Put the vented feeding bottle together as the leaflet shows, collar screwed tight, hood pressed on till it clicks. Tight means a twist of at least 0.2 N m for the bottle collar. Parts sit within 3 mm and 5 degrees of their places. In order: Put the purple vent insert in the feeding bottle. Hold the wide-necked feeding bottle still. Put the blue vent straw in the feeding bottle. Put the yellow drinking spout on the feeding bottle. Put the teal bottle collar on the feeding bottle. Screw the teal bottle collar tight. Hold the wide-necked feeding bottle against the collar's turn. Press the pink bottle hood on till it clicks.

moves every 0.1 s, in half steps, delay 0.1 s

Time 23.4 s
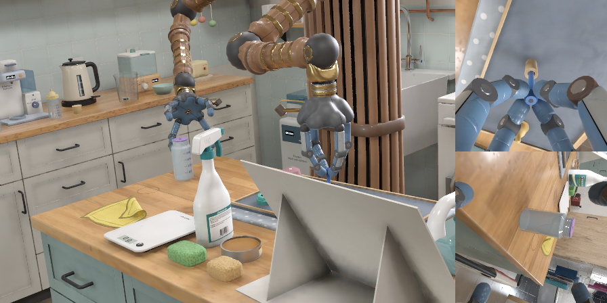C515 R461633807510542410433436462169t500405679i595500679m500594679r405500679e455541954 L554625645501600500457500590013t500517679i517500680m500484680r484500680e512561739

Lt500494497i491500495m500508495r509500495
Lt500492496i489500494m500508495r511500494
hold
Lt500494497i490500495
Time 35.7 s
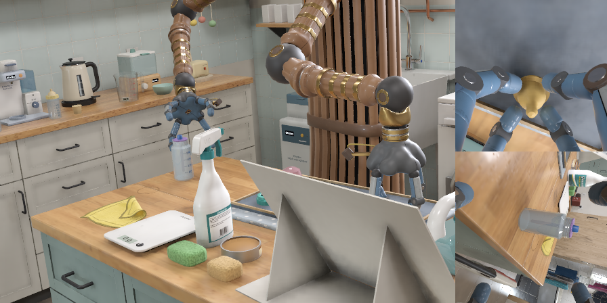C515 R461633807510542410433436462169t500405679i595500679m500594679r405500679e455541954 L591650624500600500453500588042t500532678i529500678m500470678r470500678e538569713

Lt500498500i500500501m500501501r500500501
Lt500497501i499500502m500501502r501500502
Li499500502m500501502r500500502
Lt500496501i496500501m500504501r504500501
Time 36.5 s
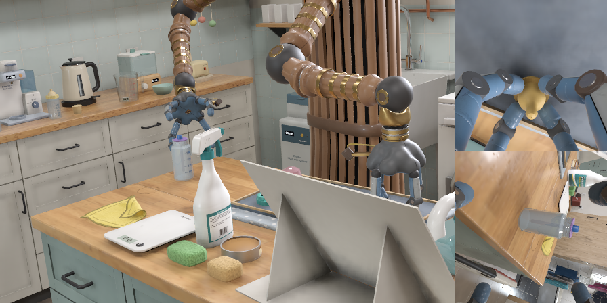C515 R461633807510542410433436462169t500405679i595500679m500594679r405500679e455541954 L591649624500600500453500588031t500525680i525500680m500475680r474500680e538569713

Lt500493495i489500494m500511494r511500494
Lt500493496i490500495m500510495
hold
Lr510500495
hold
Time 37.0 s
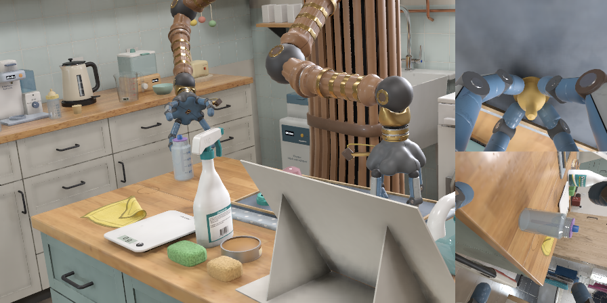C515 R461633807510542410433436462169t500405679i595500679m500594679r405500679e455541954 L591649624500600500453500588030t500524679i524500679m500475679r474500679e538569713

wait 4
L501500502
hold
hold
hold
L501478502e489486496
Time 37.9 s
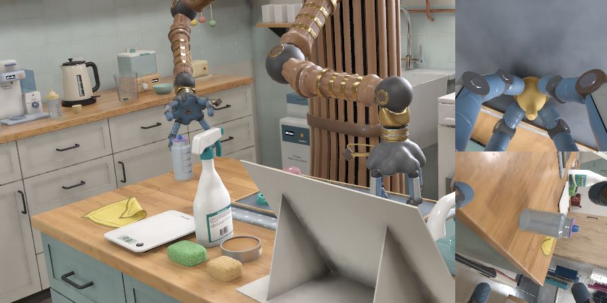C515 R461633807510542410433436462169t500405679i595500679m500594679r405500679e455541954 L591650624500600500453500588030t500525679i524500679m500475679r474500679e538569713

L496458506
L484448518494500501500
L469450534487500501500
L456456549478500501500e436506580
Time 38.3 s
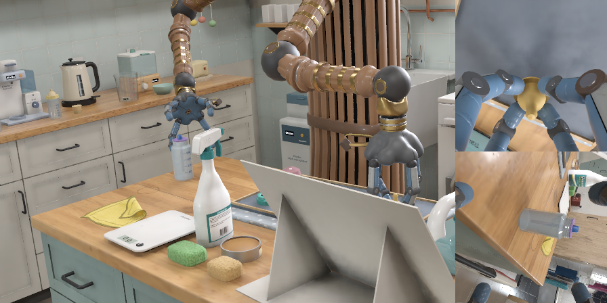C515 R461633807510542410433436462169t500405679i595500679m500594679r405500679e455541954 L588641627499600496453503588030t500525679i524500679m500475679r474500679e531568719

L448464559471500504500e423500600
L443470564469500505500e426502611
L442474566470500507500e439508621
L438476570474500510500e449504623
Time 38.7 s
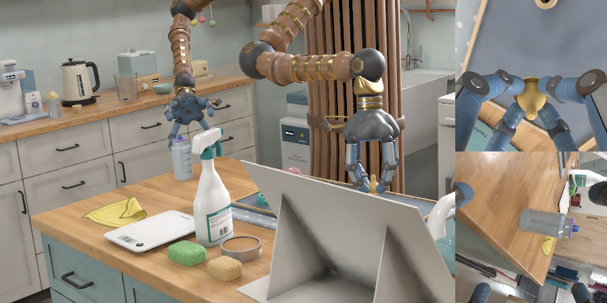C515 R461633807511542410433436462169t500405679i595500679m500594679r405500679e455541954 L576633639496597474452521585030t500525679i524500679m500475679r474500679e515569743

L429478579483500510500e450492622
L418478586492502510500e452478615
L413480588501502511500e455464604
L410482587507502510500e458456596
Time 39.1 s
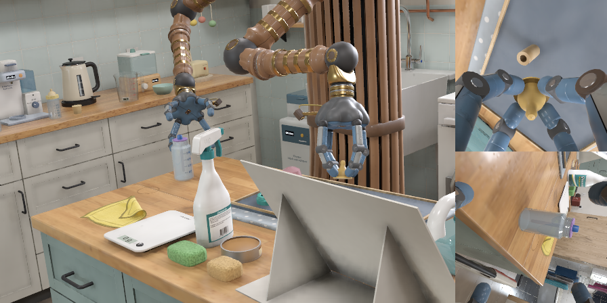C515 R461633807511542410433436462169t500405679i595500679m500594679r405500679e455541954 L559628656489592462451528582030t500524679i524500679m500475679r474500679e505565770

L410484587509502509500e464450594
L411484589510502508500t500495498i490500495m500511495r511499495
L411484589510502508500
L411488589511502510500
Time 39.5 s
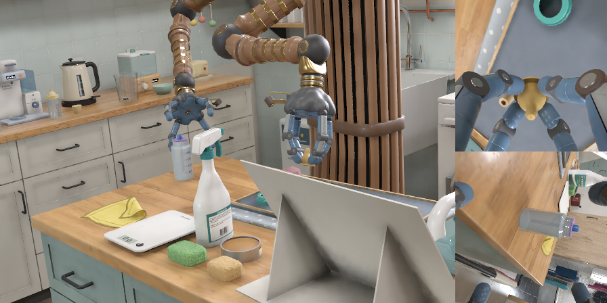C515 R461633807511542410433436462169t500405679i595500679m500594679r405500679e455541954 L541624674483593466450522584030t500525679i524500679m500475679r474500679e500557786

L409488588509502511500
L409488590511502510500e490436593
L409488590510502508500e495430590
L410488587510502508500e501430588
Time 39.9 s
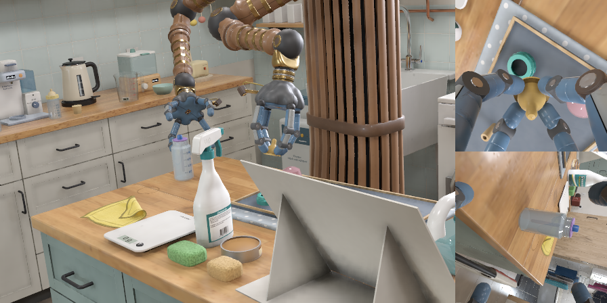C515 R461633807511542410433436462169t500405679i595500679m500594679r405500679e455541954 L519621697475593473450512586030t500525679i524500679m500475679r474500679e498541813

L411488589510502508500
L411490589510502508500
L411490589510502508500
L413488588510502508500
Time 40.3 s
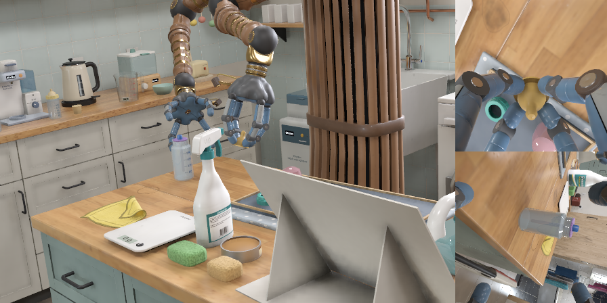C515 R461633807511542410433436462169t500405679i595500679m500594679r405500679e455541954 L498619717470593480451503587030t500525679i525500679m500475679r474500679e501528832

L411488589511502506500e519432561
L412490587514502496500e514424549
L415490583515502484500
L419490577517500475500
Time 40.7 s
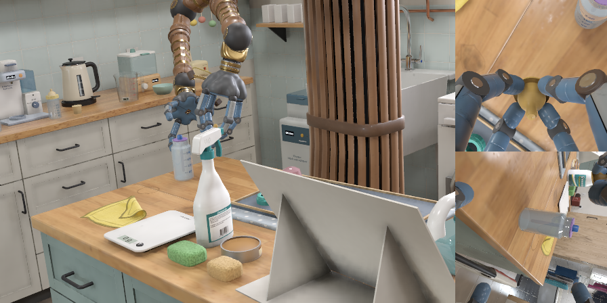C515 R461633807511542410433436462169t500405679i595500679m500594679r405500679e455541954 L479617737470595489451495587030t500525679i525500679m500475679r474500679e504512843

L422490574515500466500
L427490567513500466500
L435492561509500472500
L449496552505500482500
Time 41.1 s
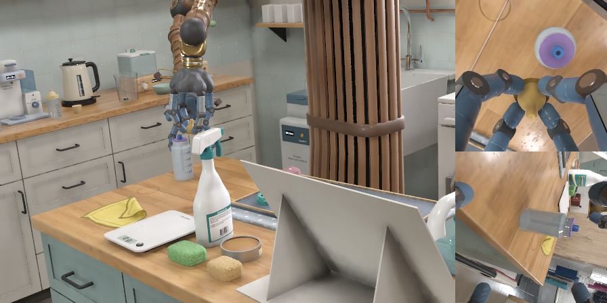C515 R461633807510542410433436462169t500405679i595500679m500594679r405500679e455541954 L462616753493600498450498587030t500525679i525500679m500475679r474500679e504504842

L465504538503500492500e500504500
L480512524501500497500e499506498
L493520510e498514496
L501520502e497514495
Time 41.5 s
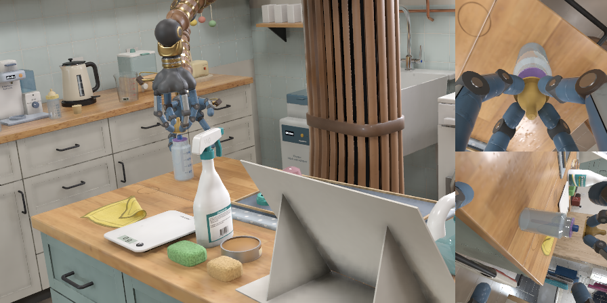C515 R461633807510542410433436462169t500405679i595500679m500594679r405500679e455541954 L455617761500600500450501587030t500525679i525500679m500475679r474500679e504505843

Re499504498 L504512498
hold
hold
hold
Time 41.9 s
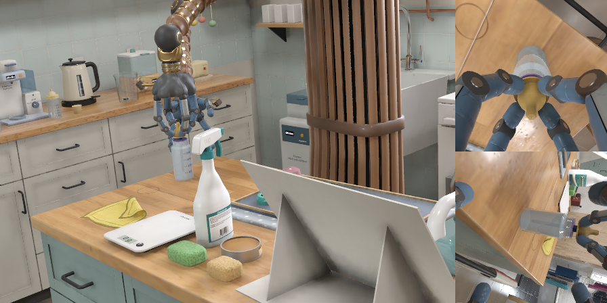C515 R461633807510542410433436462169t500405679i595500679m500594679r405500679e456541954 L455620761500600500450500587030t500525679i525500679m500475679r474500679e504506842

hold
hold
L505498496
hold
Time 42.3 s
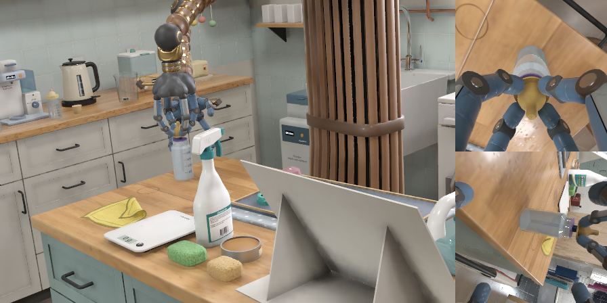C515 R461633807510542410433436462169t500405679i595500679m500594679r405500679e456541954 L455620761500600500450500587030t500525679i525500679m500475679r474500679e504506842

hold
hold
L504500500
L504502500
L504504500
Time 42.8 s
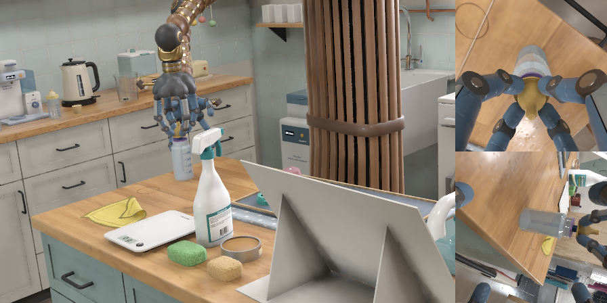C515 R461633807510542410433436462169t500405679i595500679m500594679r405500679e456541954 L455620760500600500450500587030t500525679i525500679m500475679r474500679e504507842

L504506498
L504510498
L502512499
L503508501
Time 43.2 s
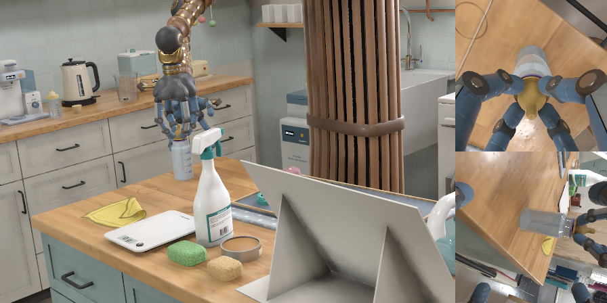C515 R461633807510542410433436462169t500405679i595500679m500594679r405500679e456541954 L455623760500600500450500587030t500525679i525500679m500475679r474500679e504508842

Lt500496498i492500496m500508496r508499496
Lt500499500i497500499m500503499r503500499
Lt500501500i501500500m500499500r499500500
Lt500501500m500498500r498500500
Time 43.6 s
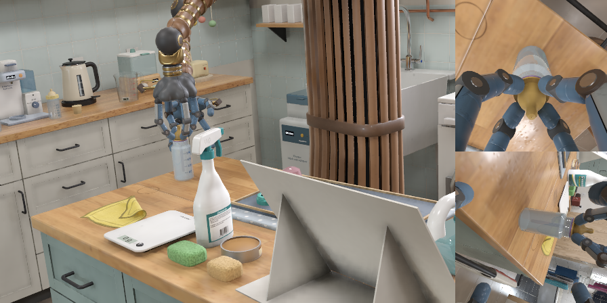C515 R461633807510542410433436462169t500405679i595500679m500594679r405500679e456541954 L455623760500600500450500587031t500526679i525500679m500475679r474500679e504508842

Lt500502500i502500500m500498500r497500500
Lt500503500i503500500m500497500r497500500
Lt500505500i507500500m500494500r495500500
Li506500500
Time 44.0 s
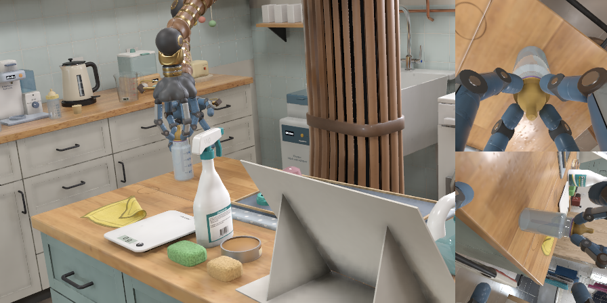C515 R461633807510542410433436462169t500405679i595500679m500594679r405500679e456541954 L455623761500600500450500587038t500529679i528500679m500471679r470500679e504509842

Li504500500r498500500
Li501500500m500499500
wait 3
L504476498t500502500i501500500m500498500r498500500e497480497
L504452498t500508500i507500500m500493500r493500500
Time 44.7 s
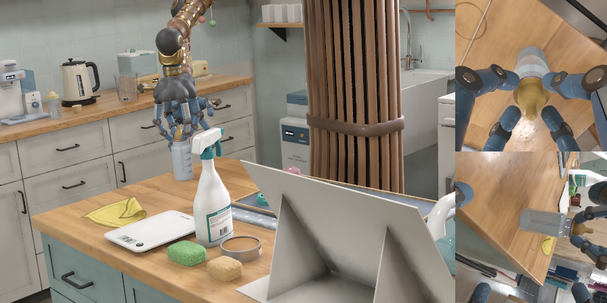C515 R461633807510542410433436462169t500405679i595500679m500594679r405500679e456541954 L455623761500600500450500587044t500532679i532500679m500468679r468500679e504509842

L505442497t500513500i513500500m500488500r487500500
L508444494m500489500
L520460477499500503500
L534478458499498507500
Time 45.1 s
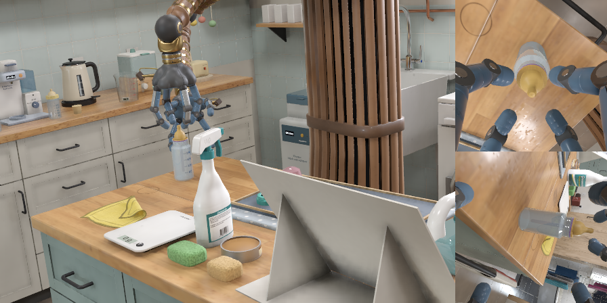C515 R461633807510542410433436462169t500405679i595500679m500594679r405500679e455542955 L456611759499600500450500587068t500544679i543500679m500457679r457500679e505500843

L547488439497498517500e491488489
L557490428492498526500e493494490
Re497498495 L567494421487498534500e494510492
L575500415485498535500
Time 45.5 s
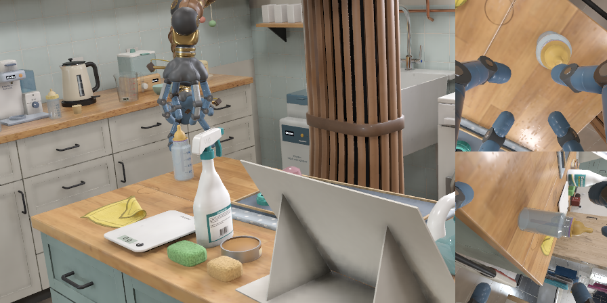C515 R461633807511542410433436462169t500405679i595500679m500594679r405500679e456542954 L466608746484599496449495586070t500545679i545500679m500455679r455500679e503499841

L575500410482496528500
L573506409484494518500
L573512405488494508500e472552445
L575516399491494500500
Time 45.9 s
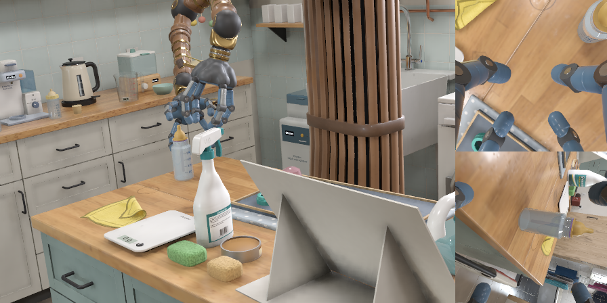C515 R461633807510542410433436462169t500405679i595500679m500594679r405500679e456541954 L481609726467593484448496585070t500545679i545500679m500455679r455500679e498511832

L576522401491494495500
L575526404493494494500
L572530407494494492500
L569536411499496489500e480546404
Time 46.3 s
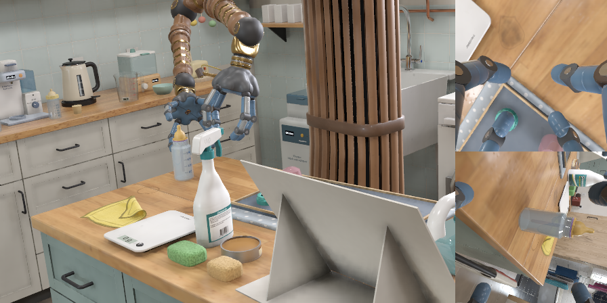C515 R461633807510542410433436462169t500405679i595500679m500594679r405500679e456541954 L496614704471593478444502583070t500545679i545500679m500455679r455500679e493524814

L565544413510496480500
L561552412520496471500
L555562418525496469500
L549570429525496473500
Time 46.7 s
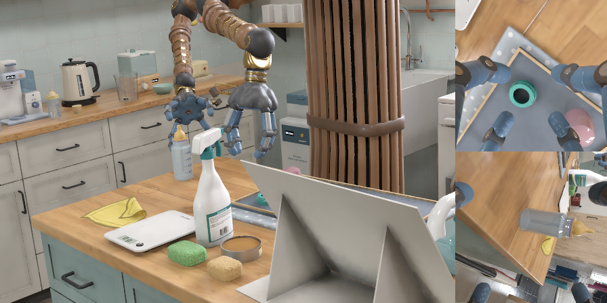C515 R461633807510542410433436462169t500405679i595500679m500594679r405500679e456541955 L510625685488598487443504582070t500545679i545500679m500455679r455500679e489532786

L536572450520498482500
L524566471513498490500e515534436
L514548487e510524469
L505530497e507516490
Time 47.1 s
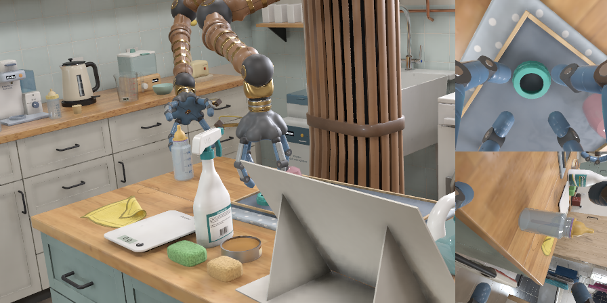C515 R461633807510542410433436462169t500405679i595500679m500594679r405500679e456541955 L517640675500600501441500581070t500545679i545500679m500455679r455500679e492539771

L501514502
hold
L504502498
hold
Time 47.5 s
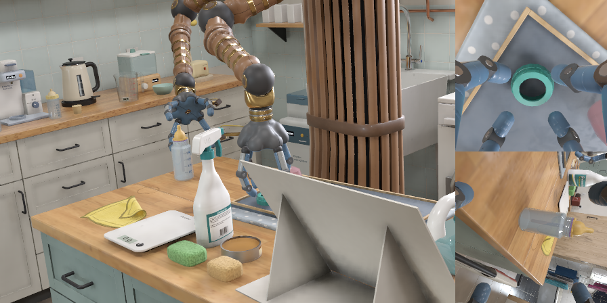C515 R461633807510542410433436462169t500405679i595500679m500594679r405500679e456541955 L517643676500600500441500581070t500545679i545500679m500455679r455500679e493540771

hold
L503506503
L503514505
L502522504
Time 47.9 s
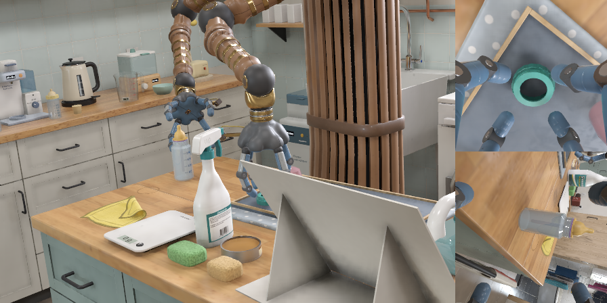C515 R461633807511542410433436462169t500405679i595500679m500594679r405500679e456541955 L518644676500600500441500581070t500545679i545500679m500455679r455500679e493541771

L503524501
L504520498
L502514499
hold
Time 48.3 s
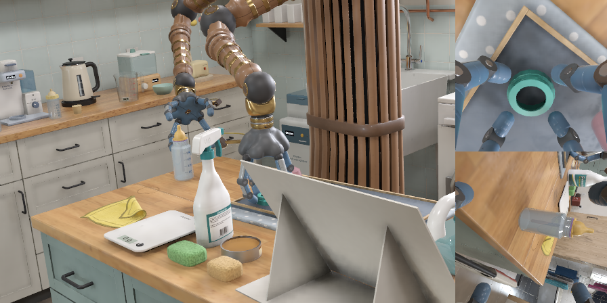C515 R461633807510542410433436462169t500405679i595500679m500594679r405500679e456541955 L517649676500600500441500581070t500545679i545500679m500455679r455500679e494544771

hold
Lt500496500i496500500m500504500r504500500
Lt500494500i494500500m500506500r506500500
L504500498t500494500i494500500m500506500
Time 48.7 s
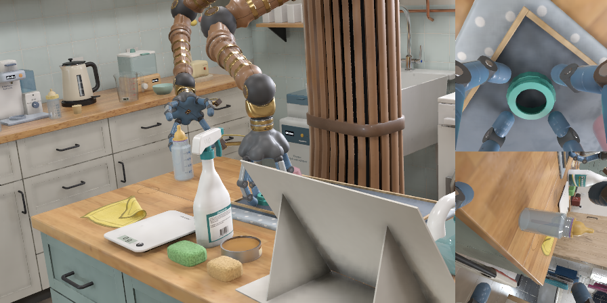C515 R461633807510542410433436462169t500405679i595500679m500594679r405500679e456541955 L517650676500600500441500581066t500543679i543500679m500457679r457500679e494544771

Lt500494500i494500500m500506500r506500500
Lt500494500i494500500m500506500r506500500
Lt500499499i494500499m500502499r506500499
Lt500495497i493500497m500507497r506500497
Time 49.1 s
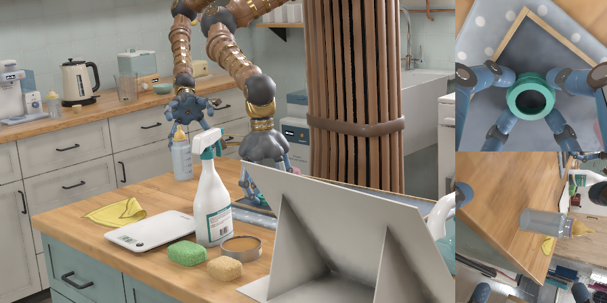C515 R461633807510542410433436462169t500405679i595500679m500594679r405500679e456541955 L517650676500600500441500581056t500537680i538500680m500462680r462500680e494544771

Lt500488494i483500492m500517492r516500492
Lt500481492i474500487m500526488r525500488
Lt500481492i473500487m500528487r526500488
Lr526500488
hold
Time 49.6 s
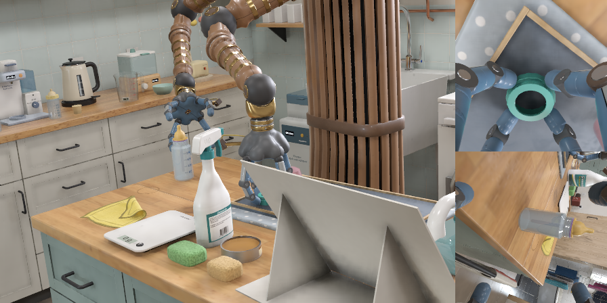C515 R461633807510542410433436462169t500405679i595500679m500594679r405500679e456541955 L517650676500600500441500581053t500535678i536500679m500463679r464500678e494544771

Lm501527487
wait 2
Le503510503
Le512532512
Le519548518
Le524554520
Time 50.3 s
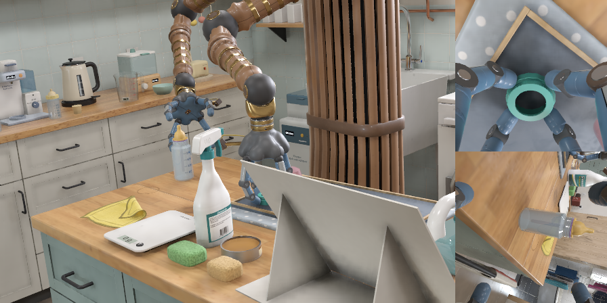C515 R461633807510542410433436462169t500405679i595500679m500594679r405500679e456541955 L517650676500600500441500581053t500535678i536500679m500463679r464500678e496550774

Le525552517
Le526550514
Le530552513
Le532552512
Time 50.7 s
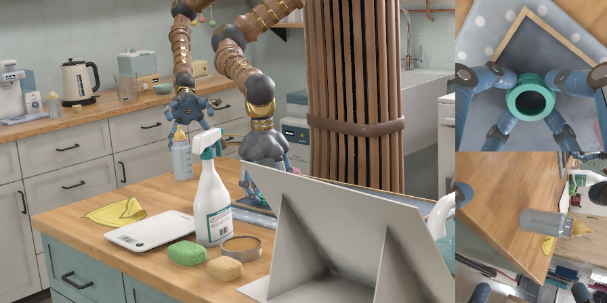C515 R461633807510542410433436462169t500405679i595500679m500594679r405500679e456541955 L518650676500600500441501581053t500535678i536500679m500463679r464500678e502561777

Le533550509
Le534548506
Le535546504
Le537546503
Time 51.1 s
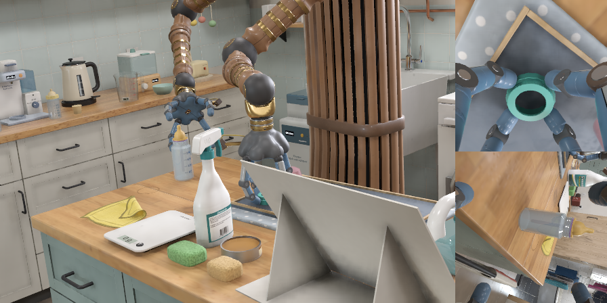C515 R461633807511542410433436462169t500405679i595500679m500594679r405500679e456541955 L518650676501600500441501581053t500535678i536500679m500463679r464500678e510572780

L503494501e529538502
L503474501501498502500e509512500
L498452505499494503500
L488434521493486508500
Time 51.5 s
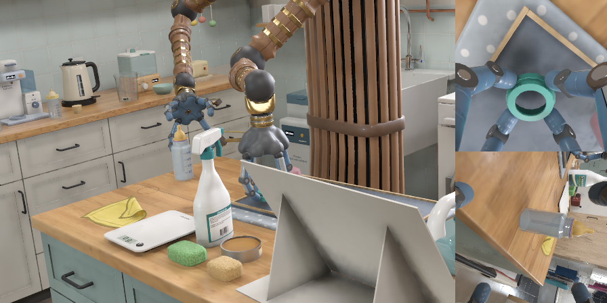C515 R461633807510542410433436462169t500405679i595500679m500594679r405500679e456541955 L517644677500600499440500580053t500535678i536500679m500463679r464500678e512575781

L476426540487476515500
L463428559480466524500
L453434575478460534500
L445444587486454537500
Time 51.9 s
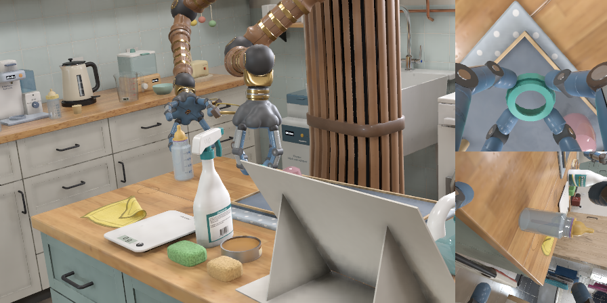C515 R461633807511542410433436462169t500405679i595500679m500594679r405500679e456541955 L508629688483597484423497563053t500535678i536500679m500463679r464500678e509567803

L441452591497448537500e483412625
L435458589510446531500e475392604
L434464590522446523500
L431468594528444518500
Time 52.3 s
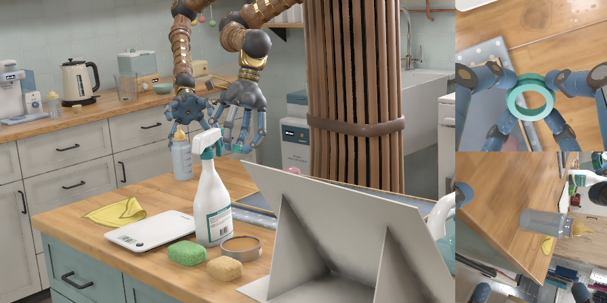C515 R461633807511542410433436462169t500405679i595500679m500594679r405500679e456541954 L494619708469592478407475526053t500535678i536500679m500463679r464500678e504545826

L429470599530442517500i473499487
L431472598531444514500
L433474594532448507500
L434478590532452492500
